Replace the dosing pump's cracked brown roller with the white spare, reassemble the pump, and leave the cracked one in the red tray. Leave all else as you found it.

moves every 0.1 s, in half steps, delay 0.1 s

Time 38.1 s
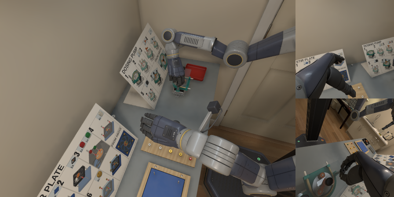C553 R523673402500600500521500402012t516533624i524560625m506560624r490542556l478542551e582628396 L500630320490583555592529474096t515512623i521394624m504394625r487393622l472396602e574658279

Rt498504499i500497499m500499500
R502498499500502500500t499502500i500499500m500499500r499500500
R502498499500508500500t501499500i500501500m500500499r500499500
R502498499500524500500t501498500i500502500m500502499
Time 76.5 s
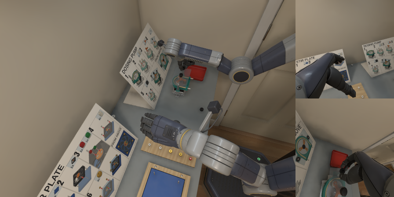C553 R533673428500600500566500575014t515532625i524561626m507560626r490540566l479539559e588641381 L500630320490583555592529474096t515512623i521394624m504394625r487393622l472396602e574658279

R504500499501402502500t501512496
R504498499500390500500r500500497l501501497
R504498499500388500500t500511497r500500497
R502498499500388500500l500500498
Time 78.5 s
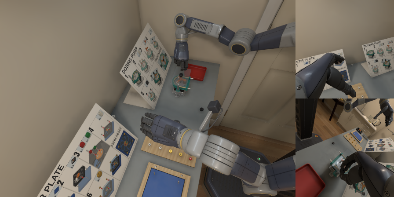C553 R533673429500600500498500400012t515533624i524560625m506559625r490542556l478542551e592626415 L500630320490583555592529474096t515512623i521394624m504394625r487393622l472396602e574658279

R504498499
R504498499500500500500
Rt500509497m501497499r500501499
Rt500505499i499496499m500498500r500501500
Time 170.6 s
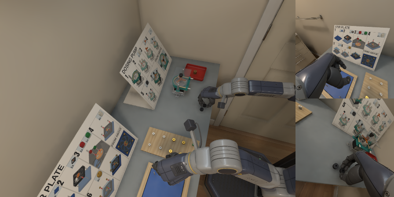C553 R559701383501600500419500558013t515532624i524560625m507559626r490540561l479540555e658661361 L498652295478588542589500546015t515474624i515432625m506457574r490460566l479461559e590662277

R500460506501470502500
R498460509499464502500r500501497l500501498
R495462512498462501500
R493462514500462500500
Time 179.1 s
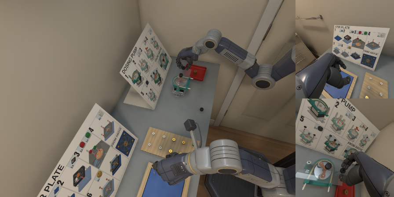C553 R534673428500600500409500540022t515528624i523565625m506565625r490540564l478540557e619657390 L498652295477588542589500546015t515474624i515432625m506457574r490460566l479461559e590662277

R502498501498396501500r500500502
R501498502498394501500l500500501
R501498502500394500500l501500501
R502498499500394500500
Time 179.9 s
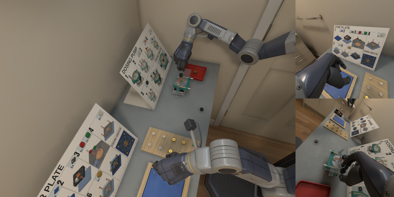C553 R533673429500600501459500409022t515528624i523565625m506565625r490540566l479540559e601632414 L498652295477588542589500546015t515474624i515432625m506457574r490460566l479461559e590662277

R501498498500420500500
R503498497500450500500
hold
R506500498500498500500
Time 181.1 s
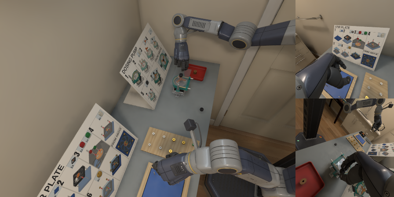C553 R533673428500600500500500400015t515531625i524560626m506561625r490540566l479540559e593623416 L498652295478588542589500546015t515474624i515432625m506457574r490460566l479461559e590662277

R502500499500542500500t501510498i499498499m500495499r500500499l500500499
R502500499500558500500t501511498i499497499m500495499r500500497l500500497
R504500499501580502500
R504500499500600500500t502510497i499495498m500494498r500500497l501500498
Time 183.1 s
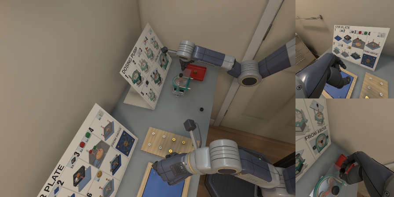C553 R533673428500600500550500586012t516533625i524560625m506559625r490543556l478541551e590641385 L498652295477588542589500546015t515474624i515432625m506457574r490460566l479461559e590662277

R504498499500568500500
R504498499500526500500
hold
hold
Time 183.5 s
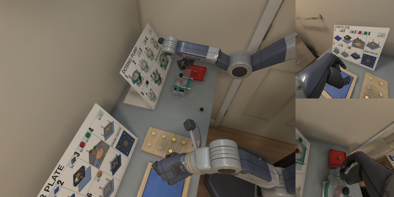C553 R533673428500600500581500559012t515533625i524560625m506559625r490543556l478541551e584633385 L498652295478588542589500546015t515474624i515432625m506457574r490460566l479461559e590662277

R504498499500496500500t501510497i499496499m500495498
R504498499500488500500t500504499i500498500m500498499
R504498499500474500500t500499500i500501500m500501500
R504498499500456500500t500498500i500502500m500502500
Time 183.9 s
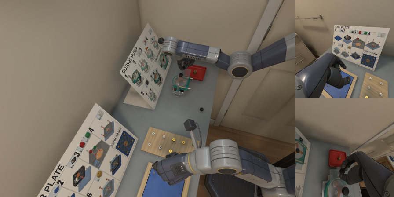C553 R533673428500600500579500561013t516532625i524560626m506559625r490543556l478541551e584634385 L498652295478588542589500546015t515474624i515432625m506457574r490460566l479461559e590662277

R504500499500430500500t499497500i500503500m500503500
R502500499500408500500t499497500i500504500m500504500
R502500499500398500500
R504500499500396500500i500501500m500503500r500499502l500499502
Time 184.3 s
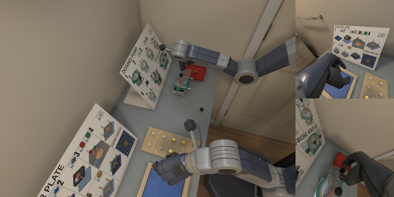C553 R533673428500600500540500591019t515529625i524564626m506563625r490543556l478541551e595645384 L498652295478588542589500546015t515474624i515432625m506457574r490460566l479461559e590662277

R504500499500396500500r500496503l501497503e582546511
R502498499500394500500i499500500r500499505l500498505
R502498499500394500500r500499503
R502498501501396502500r500501505l500500502
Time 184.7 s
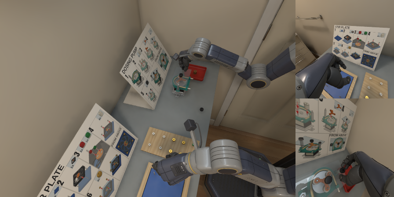C553 R533673428501600500455501589022t515528625i524565626m506565625r490541560l478539555e615656386 L498652295478588542589500546015t515474624i515432625m506457574r490460566l479461559e590662277

R502500501501396502500t500501500l501500502
R502500501500396500500r500501503
R502500501500396500500r500500502l501500502
R502498501498396501500l500500502
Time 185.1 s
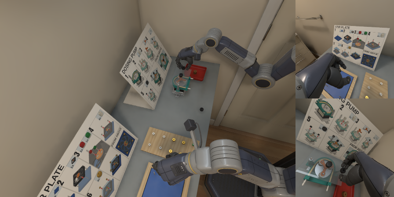C553 R533673428501600501405500532022t515528625i523565626m506565625r490541564l479539557e620657392 L498652295478588542589500546015t515474624i515432625m506457574r490460566l479461559e590662277

R502498501498394501500
R501498502498394501500r500499501l500500501
R500498500500394500500
R500498500500394500500
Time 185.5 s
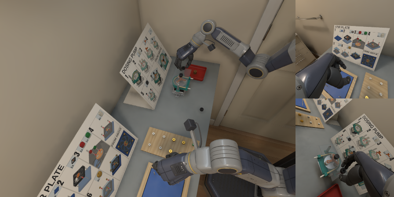C553 R533673429500600500411500455022t515529625i523565626m506565625r490541566l479539559e612648405 L498652295477588542589500546015t515474624i515432625m506457574r490460566l479461559e590662277

R502498499500396500500
R502496499500398500500
R501496498500406500500
R501498498500414500500
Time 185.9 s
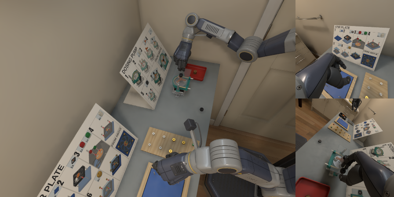C553 R533673429500600501459501409022t515529625i523565626m506566625r490540566l479539559e603635414 L498652295477588542589500546015t515474624i515432625m506457574r490460566l479461559e590662277

R501500498500434500500
R501498498500466500500
hold
hold
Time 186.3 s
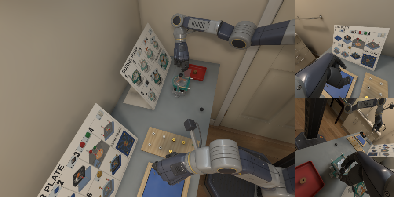C553 R533673429500600500506500400022t515529625i523565626m506565625r490540566l479539559e591619416 L498652295478588542589500546015t515474624i515432625m506457574r490460566l479461559e590662277

hold
hold
hold
R503498495
hold
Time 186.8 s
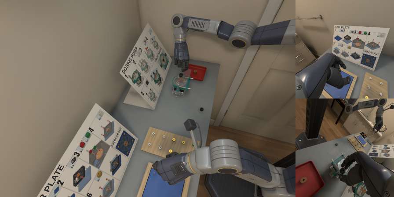C553 R533673429500600500505500400022t515529625i523565626m506565625r490540566l479539559e591620416 L498652295478588542589500546015t515474624i515432625m506457574r490460566l479461559e590662277

hold
hold
R504500499500502500500t500506500i500494500m500495500
hold
R503498497500506500500t500506500i500494500m500495500
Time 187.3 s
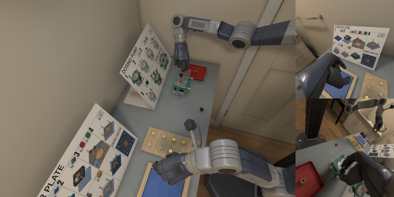C553 R533673429500600500505500400015t515531625i524561626m506562626r490540566l479539559e592620416 L498652295477588542589500546015t515474624i515432625m506457574r490460566l479461559e590662277

R503498497500510500500t500500499i500498500m500494500
R503498497498516501500t500507498i500497499m500498499
R503498497500526500500t501512496i499496498m500497498r500500498l500501498
R504498499501542502500t502514496i499495498r500500497l501500497
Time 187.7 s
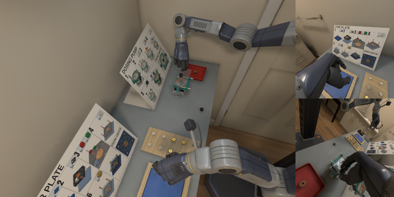C553 R533673428501600500492500400014t514531625i524559625m507561626r490540565l479539559e595625416 L498652295478588542589500546015t515474624i515432625m506457574r490460566l479461559e590662277

R503498497501560502500m499496498r500500497l501501497
R503498497500584500500m499495498r500500497l501501497
R503498497500602500500t503513496m500494497r500500497
R503498497500610500500i499495498r500500497l500500498
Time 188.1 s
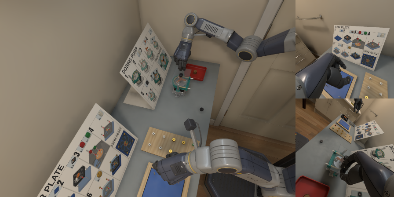C553 R533673429500600500437500422012t514533624i524559625m506561625r490540561l479540555e607641410 L498652295478588542589500546015t515474624i515432625m506457574r490460566l479461559e590662277

R503498497500610500500r500500497l500500498
R503498497500610500500l500500498
R503498497500610500500t503512497i499494498r500501497l500501498
R503498497502612499500
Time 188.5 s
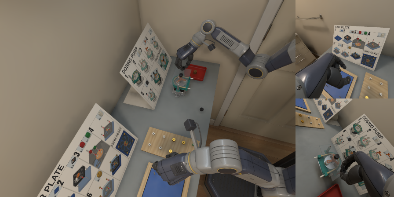C553 R534673428500600500400500493012t514534624i524560625m507563626r490541558l479540552e618654396 L498652295478588542589500546015t515474624i515432625m506457574r490460566l479461559e590662277

R501498498502612499500
R501498498502610499500t503510497i498493498m499491497r499501499l500501499
R501498498500610500500
R501500498499612498500e464488491
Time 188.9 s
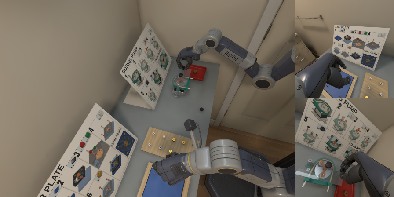C553 R533673428499600499428500569012t515535624i524561626m506562626r490542556l478542551e619658387 L498652295478588542589500546015t515474624i515432625m506457574r490460566l479461559e590662277

R501498498501612498500i498491497r500502499
R503498497501612498500
R501498498501612498500
R502498499501612498500t500511497m500495498
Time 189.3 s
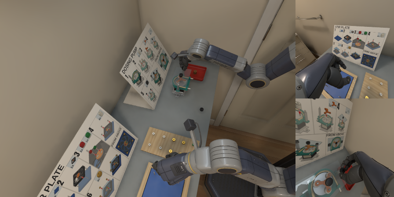C553 R533673428499600500503501600012t517534624i524561626m506560625r490543556l478542551e605651386 L498652295478588542589500546015t515474624i515432625m506457574r490460566l479461559e590662277

R502498499499612498500
R504498499499610498500
R504498499499602498500
R504498499500564500500
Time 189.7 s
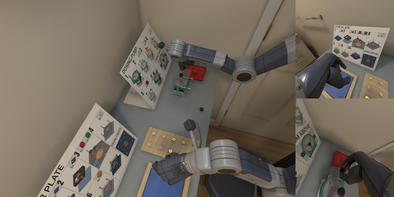C553 R533673428500600500574500567012t516533625i524560625m506559625r490543556l478542551e586636385 L498652295478588542589500546015t515474624i515432625m506457574r490460566l479461559e590662277

R503498497500524500500
hold
hold
R504498499500500500500
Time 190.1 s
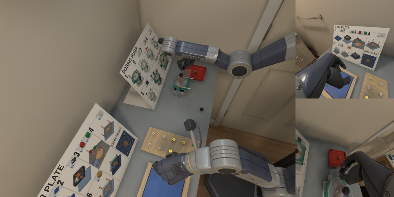C553 R533673428500600500581500558012t516533625i524560625m506559625r490543556l478542551e584633385 L498652295477588542589500546015t515474624i515432625m506457574r490460566l479461559e590662277

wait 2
Rt499513496i499493498m500497498
Rt499511497i499494499
R504498499500494500500t500505499i499497499m500499499
R504498499501488502500t500499500i499500500m500501500
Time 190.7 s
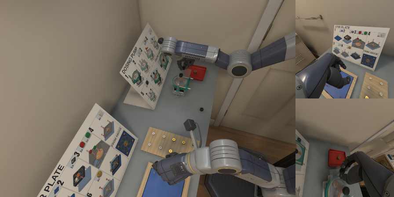C553 R533673428500600500582500558012t516533625i524560626m506559625r490543556l478542551e583632386 L498652295478588542589500546015t515474624i515432625m506457574r490460566l479461559e590662277

R503498497501476502500t500498500i500502500m500502501
R503498497500460500500t500497500i500503500m500503501
R504500499500434500500t500496499i500504499m500504500
R502500501500410500500t500497500
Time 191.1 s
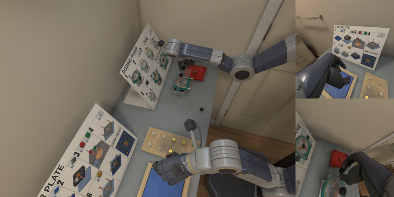C553 R533673428500600500566500575018t516530625i524563626m506562625r490543556l478542551e587637385 L498652295478588542589500546015t515474624i515432625m506457574r490460566l479461559e590662277

R502500499500398500500m500502500r500499502l500499501
R502498499501396502500t499500500r500496504l501497503
R504500499500394500500m500501500r500499505l500499504
R504500499500394500500r500499503l500499503
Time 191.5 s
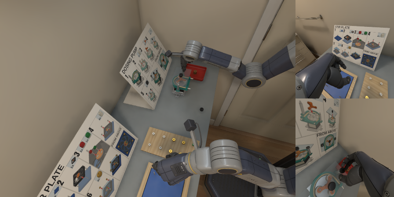C553 R533673428500600500497500600023t516527625i524566625m506564625r490541559l478540553e604651385 L498652295478588542589500546015t515474624i515432625m506457574r490460566l479461559e590662277

R502498499500396500500r500501504l500501504
R502498501500396500500
R502500501500396500500i500499500r500500503
R502500501500396500500l500500501
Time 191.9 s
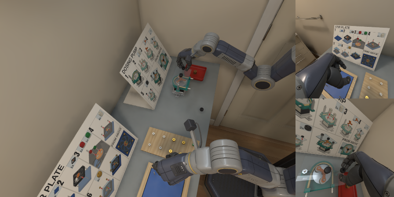C553 R534673428501600500421501561023t516528625i524566625m506565625r490541563l478541557e619657387 L498652295478588542589500546015t515474624i515432625m506457574r490460566l479461559e590662277

R502498501498396501500r500500502
R502498501498394501500r500499501
R502500499500394500500r500499501l501499501
R500500500501394502500
